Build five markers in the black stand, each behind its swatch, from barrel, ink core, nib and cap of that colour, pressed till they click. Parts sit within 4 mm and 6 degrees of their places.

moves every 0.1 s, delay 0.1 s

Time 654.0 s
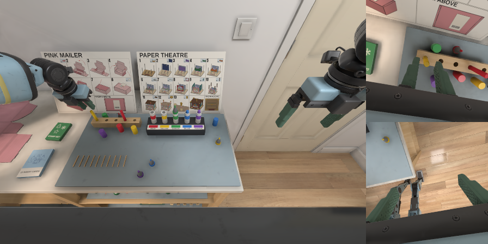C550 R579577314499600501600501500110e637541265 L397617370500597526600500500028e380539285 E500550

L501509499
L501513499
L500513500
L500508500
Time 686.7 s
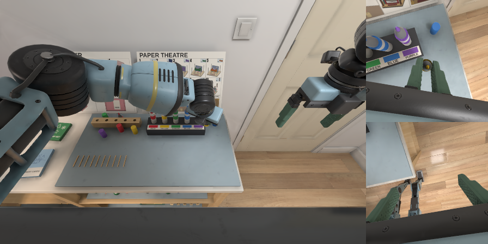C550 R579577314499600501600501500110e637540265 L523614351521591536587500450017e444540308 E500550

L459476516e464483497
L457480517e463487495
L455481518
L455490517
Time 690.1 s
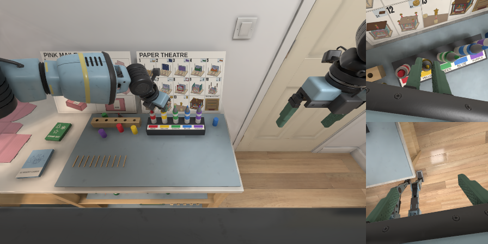C550 R579577314499600501600501500110e637540265 L479615367521591536587499450026e410540303 E500550

L500500500
L500498500
L500484500
L499468500e496481497
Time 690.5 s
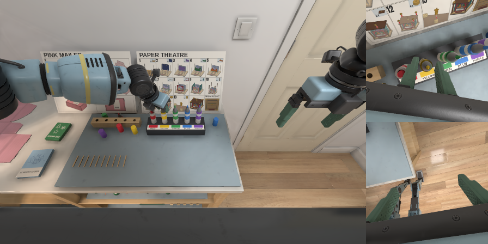C550 R579577314499600501600501500110e637540265 L479615367521591536587500450031e410540303 E500550

L492456502498496501500e495475495
L482457503495492501500e493477494
L466472508494490501500e487487493
L453495511494490501500e482499492
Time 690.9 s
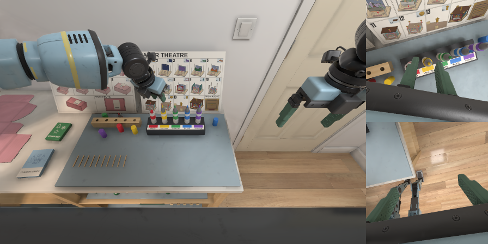C550 R579577314499600502600501500110e637540266 L475599368519592535589499455031e407531301 E500550

L449512512494490501500e484507494
L449521512494489501500
L452529511494489502500
L454532511495490502500
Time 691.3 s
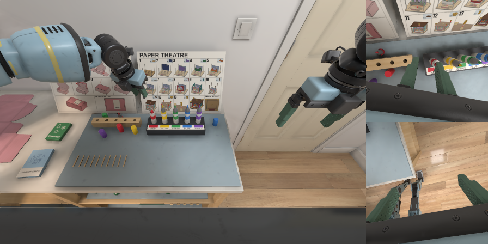C550 R579577314499600501600501500110e637540265 L455601372513595529595496470031e400533298 E500550

L456534511495490502500
L456535510495489502500e501518501
L458536510496489502500e504518503
L461536509496490503500
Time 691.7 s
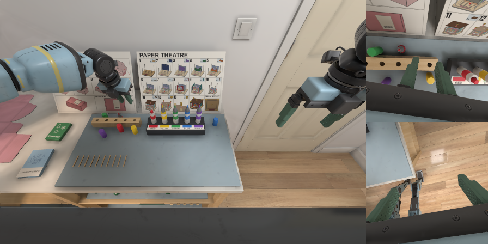C550 R579577314499600501600501500110e637540265 L435616377506597522599497485031e399542298 E500550

L468534507496491502500
L476526506498493502500
L488515503
L496505501500499501500
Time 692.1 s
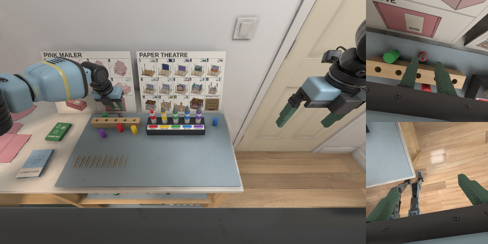C550 R579577314499600501600501500110e637540265 L421630380501598517600499499031e402551299 E500550

hold
hold
L501510499
L501519498
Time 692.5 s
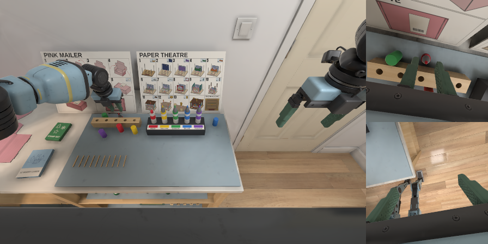C550 R579577314499600501600501500110e637540265 L420631380500598517600500500031e403552300 E500550

L501524498
L500522500
L500517500
L500510500
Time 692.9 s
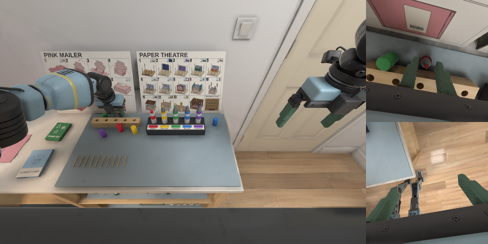C550 R579577314499600501600501500110e637540265 L420640379500599517600500500031e405557300 E500550

hold
L500501500
hold
L500500500500500500469
